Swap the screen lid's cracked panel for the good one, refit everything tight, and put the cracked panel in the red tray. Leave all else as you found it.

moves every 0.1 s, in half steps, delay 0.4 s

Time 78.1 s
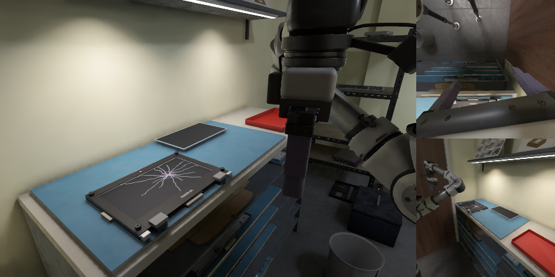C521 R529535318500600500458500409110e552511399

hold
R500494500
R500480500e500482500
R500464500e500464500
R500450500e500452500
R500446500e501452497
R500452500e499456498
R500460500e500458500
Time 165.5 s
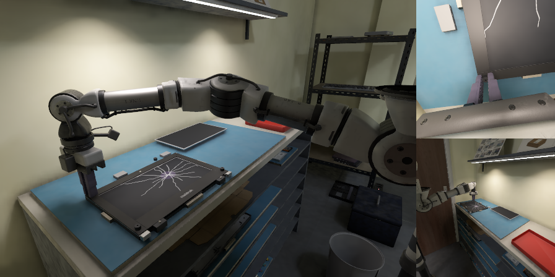C521 R421583376499600500597501476011e511525391

R500500500500372500500
R500500500500372500500
R502500499500374500500
R502500499500374500500
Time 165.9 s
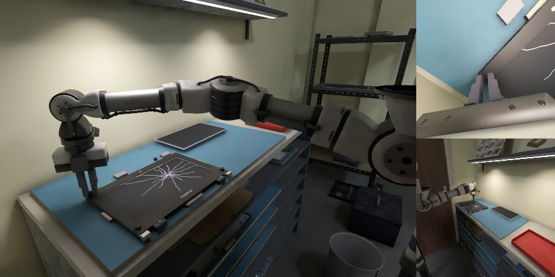C521 R421583376499600500586501551011e511526392

R500500500500372500500
R500500500500372500500
R500500500500372500500
R500500500500372500500
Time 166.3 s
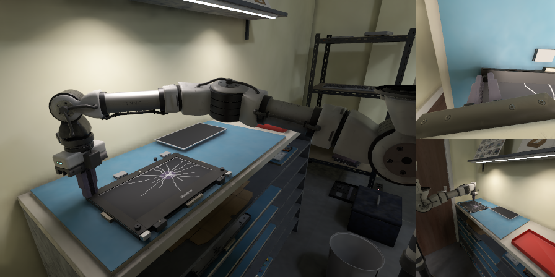C521 R421583375499600500515501599011e511528392

R500500500500372500500
R500500500500372500500
R500500500500372500500
R500500500500372500500
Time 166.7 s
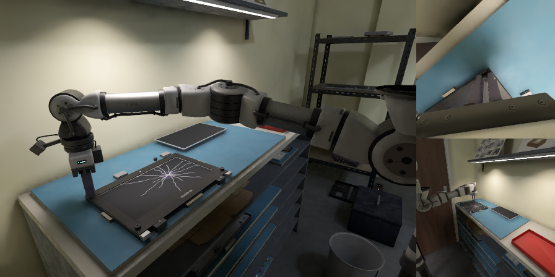C521 R421583375499600500425500566011e510529392

R500500500500374500500
R500500500500374500500
R500500500500372500500
R500500500500372500500
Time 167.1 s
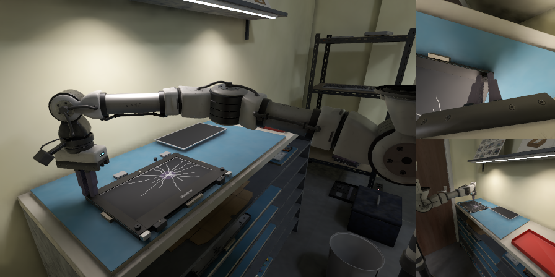C521 R421583375500600500402500483011e510530392

R500500500500380500500
R500498500500422500500
R500496500500468500500
R500492500
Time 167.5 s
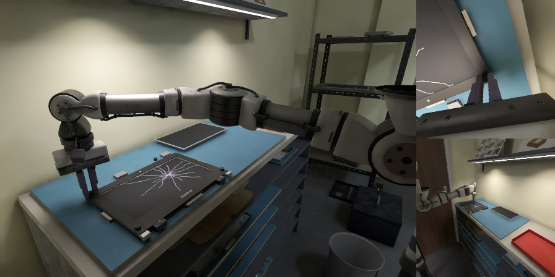C521 R421583375500600500442499419011e510531392

R500492500
hold
hold
hold
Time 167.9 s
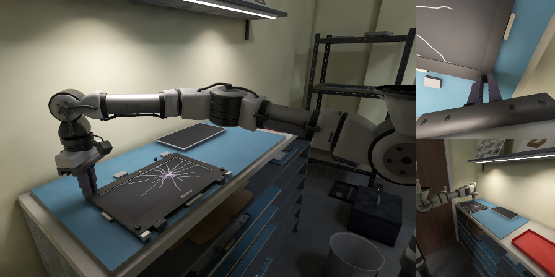C521 R421582375500600500484500401011e510531392

R503488510500514500500
R508478525500534500500
R517480547500568500500
R525490566500598500500
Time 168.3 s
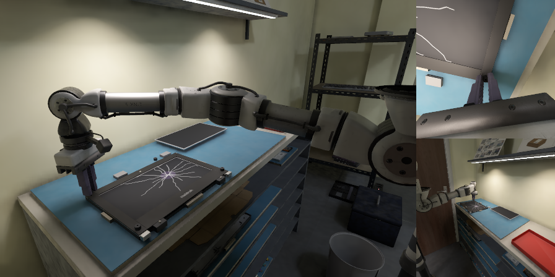C521 R421582375500600500484500401011e510530392

R527498578500614500500
R528500580500618500500
R529502579500618500500
R529500579500618500500
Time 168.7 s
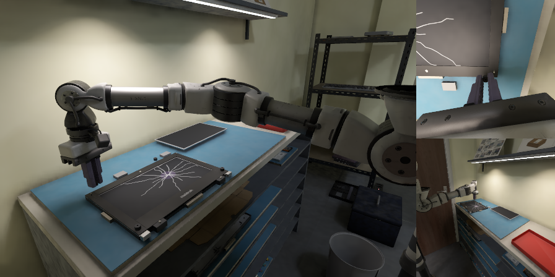C521 R425578386499600500436500423011e514528397

R529500579500616500500
R527502578500614500500
R524514569500602500500
R519526555500582500500
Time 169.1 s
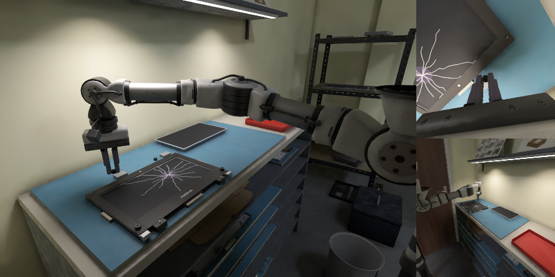C521 R430579400499600500401499485011e520527406

R512536532500548500500
R505538513500520500500
R501530502
R500520500
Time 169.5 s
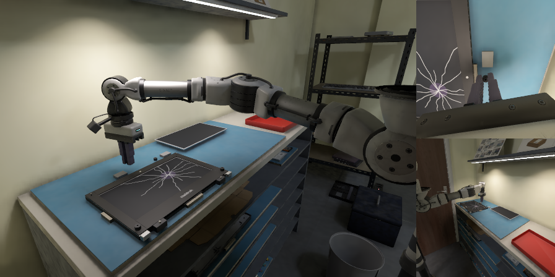C521 R435582415499600500418500557011e526528412

R500508500
hold
hold
R500502500500500500510
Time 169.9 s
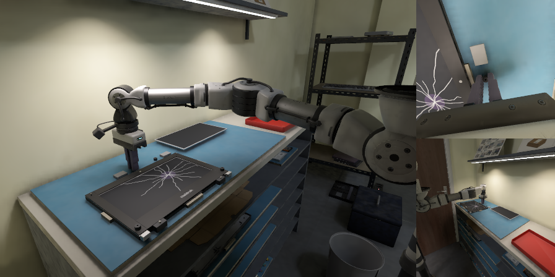C521 R435587416499600500420500560011e526530413

hold
hold
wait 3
R500488500
R499466498500502500500
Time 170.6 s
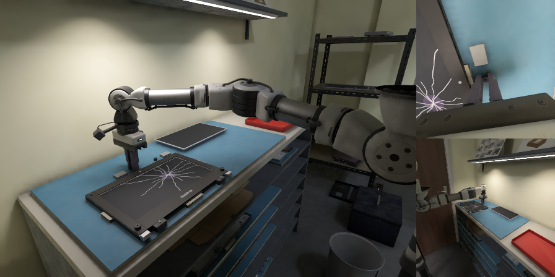C521 R435588416499600500420500560021e527531413

R506454481500522500500
R518456448500556500500
R529472420500586500500
R533486407500600500500
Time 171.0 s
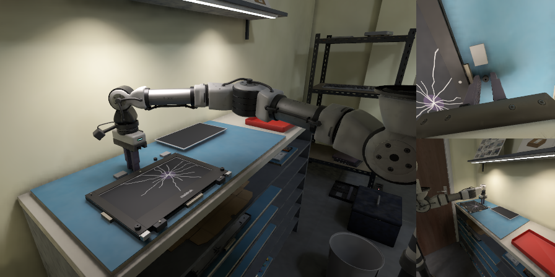C521 R435583415499600500421500561021e526529413

R536498403499606498500
R537502400499610498500
R538502399500614500500
R537500398500614500500
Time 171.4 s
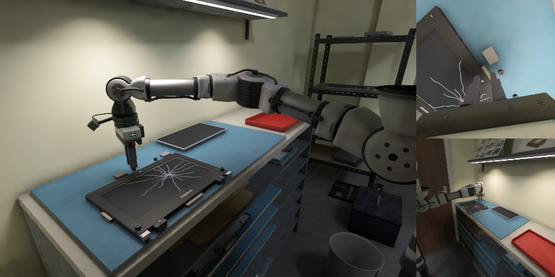C521 R440579402499600500460499592021e531523415

R537500398500614500500
R538500395497616499500e495456478
R538500395498618501500e493454472
R537500398500616500500e486480478
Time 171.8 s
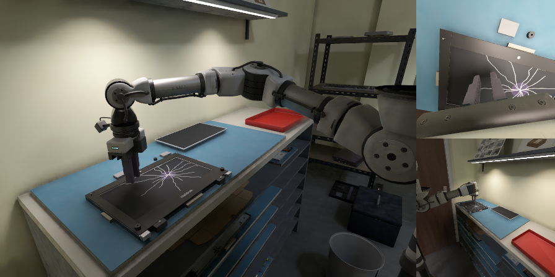C521 R448579379499600501544500590021e533517415

R537500400499610498500e478498480
R530502417497592499500e480512488
R522500437498570501500e482508487
R514500461500546500500
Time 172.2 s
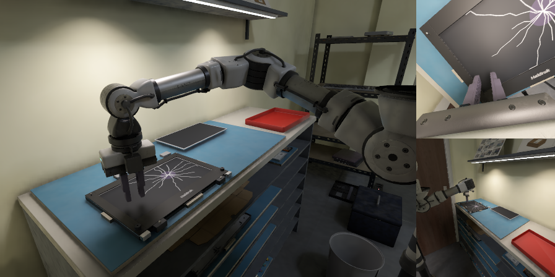C521 R455579360499600501592501539021e531510410

R508500476500526500500
R503500489500512500500
hold
R500500500499502498500
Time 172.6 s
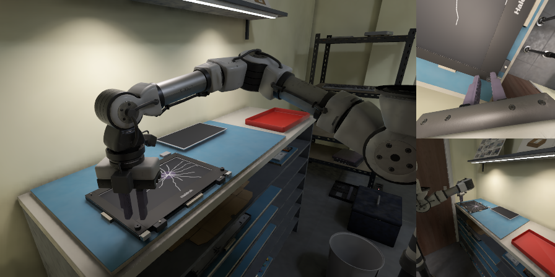C521 R460579347499600500599501489021e528511408

hold
hold
R500512500500506500500
R500522500500512500500
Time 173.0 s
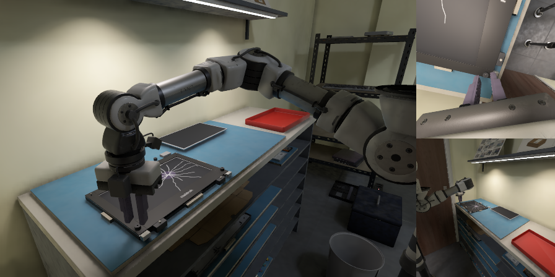C521 R461579345500600500598500483021e527510407

R500524500500510500500
R500516500
R500508500
hold
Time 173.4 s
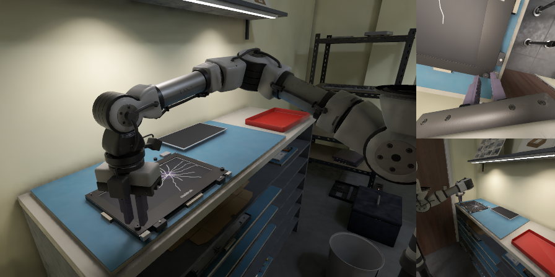C521 R461582345500600500597500478021e527511407

hold
R500500500500502500479
hold
hold
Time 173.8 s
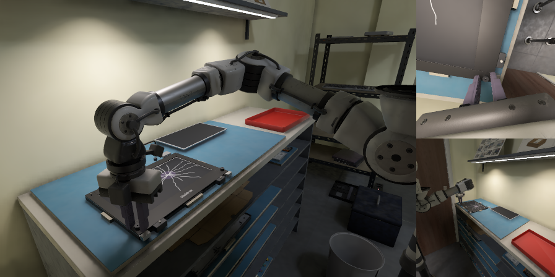C521 R461583345500600500597500477021e527512407

hold
hold
hold
R500500500500490500500
R500500500500450500500
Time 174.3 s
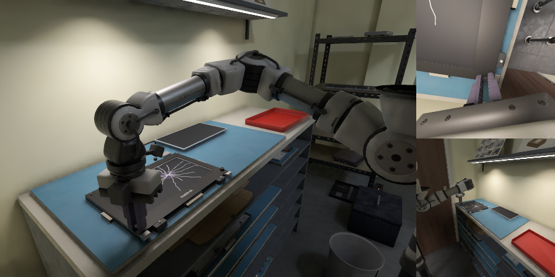C521 R461583345500600500597500476011e527512407

R500500500500404500500
R500500500500378500500
R500500500500372500500
R500500500500372500500
R500500500500372500500
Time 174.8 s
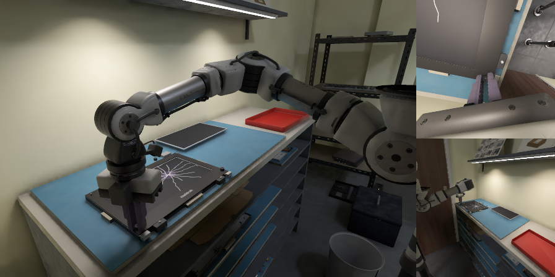C521 R461583345500600500600500498011e526514408

R500500500500372500500
R500500500500370500500
R500500500500370500500
R500500500500372500500
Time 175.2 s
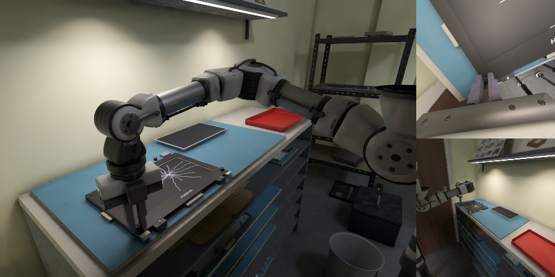C521 R461583345500600500556500583011e526519409

R500500500500372500500
R500500500500372500500e497524504
R500500500500372500500
R499500498500372500500
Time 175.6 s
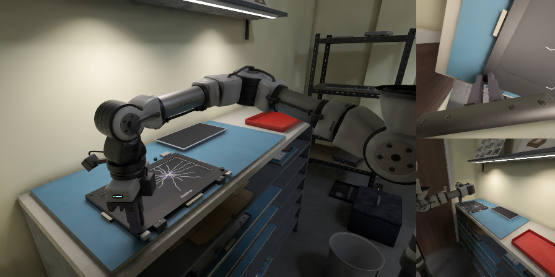C521 R461584345500600500470500595011e525523410

R499500498500372500500
R499500498500370500500
R500500500500370500500
R500500500500372500500
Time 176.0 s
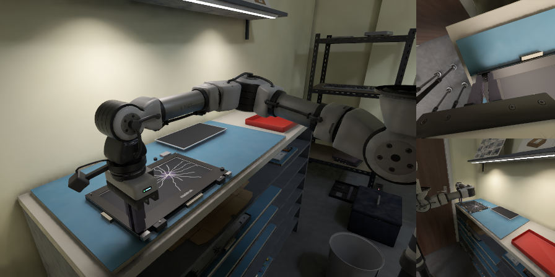C521 R461583345499600500407499536011e525527411

R500500500500372500500
R499500498500372500500
R499500498500372500500
R500500500500372500500e498520501
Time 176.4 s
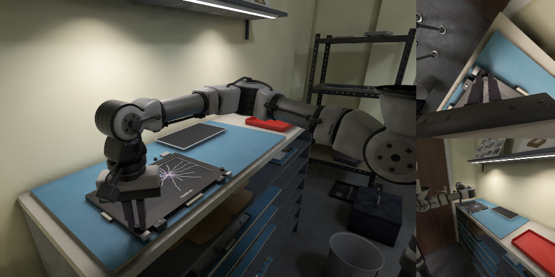C521 R461583345499600500409499459011e524530411

R500500500500370500500
R500500500500378500500
R500500500500422500500
R500500500500468500500
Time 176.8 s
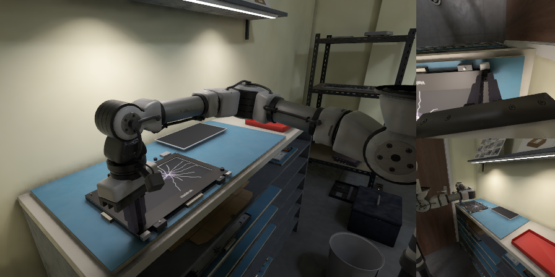C521 R461583345500600500474499403011e524533411

hold
hold
R500500500500502500510
R500500500500504500500
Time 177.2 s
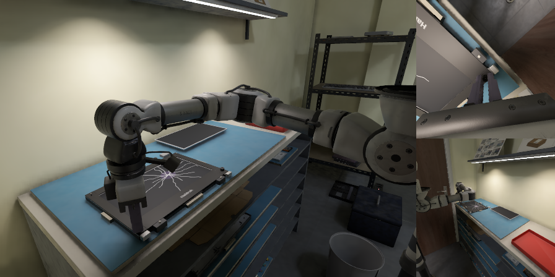C521 R461583345500600500541500409011e524535411

R500500500500506500500
R500500500500514500500
R500500500500554500500
R500500500500596500500
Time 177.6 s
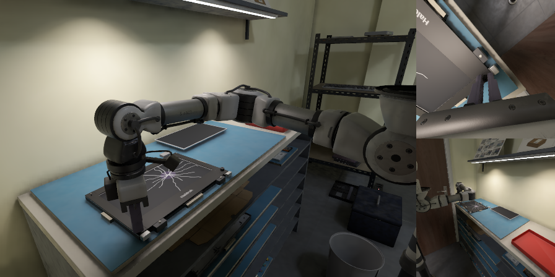C521 R461583345500600500540500408015e524535411

R500500500500622500500
R500500500500626500500
R500500500500628500500
R500500500500628500500
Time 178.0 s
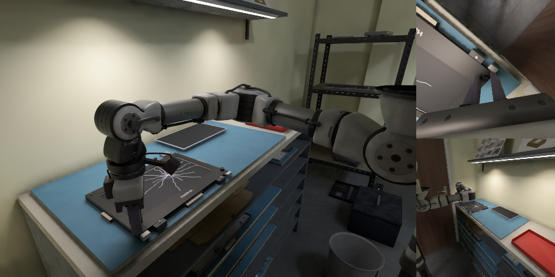C521 R461584345500600500496500400021e524534411

R500500500500628500500e499494498
R500500500500628500500
R500500500500628500500
R500500500500628500500
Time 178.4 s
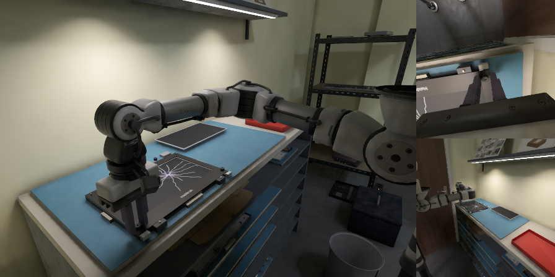C521 R461584345499600500420500440021e524531411

R500500500500626500500
R500500500500626500500
R500500500500628500500
R500500500500628500500
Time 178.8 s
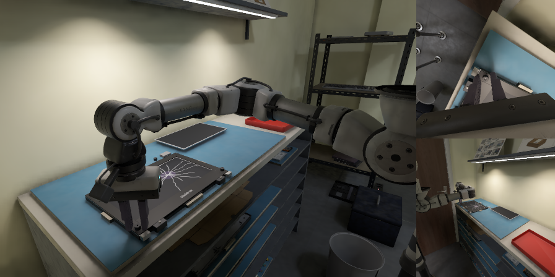C521 R461584345500600500403500525021e524529411

R500500500500628500500
R500498500501628502500
R500500500500628500500
R500500500500628500500
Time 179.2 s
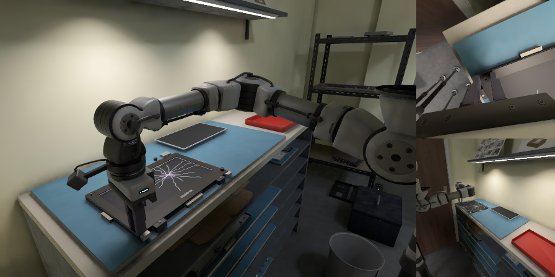C521 R461584345500600500458500591021e525525410

R500500500500626500500e504484498
R500500500500626500500
R500500500500628500500
R500500500500628500500
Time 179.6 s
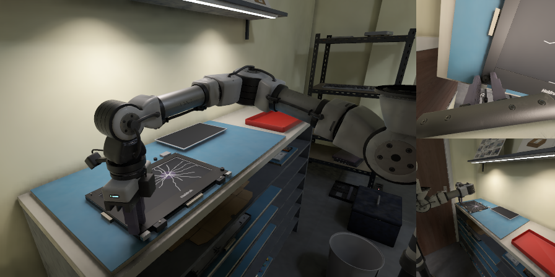C521 R461583345500600500545500589021e525520409

R500500500500628500500
R500500500500620500500
R500500500500578500500
R500500500500532500500
